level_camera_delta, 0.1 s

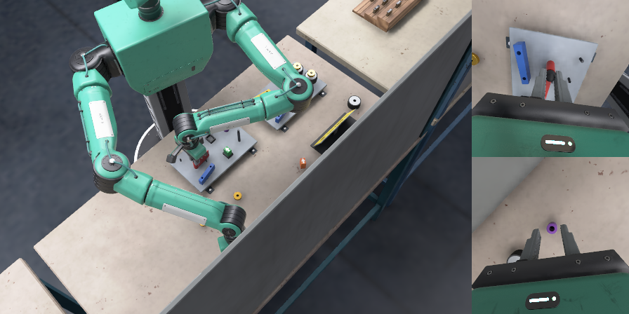R -65 1493 439, 9 96 -27, -97 2 -26, 36. L -228 1472 793, 0 100 0, -70 0 71, 15. Camera 2420, -5 88 48, 100 6 0

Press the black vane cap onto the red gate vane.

R500500499 L501518501501500500485
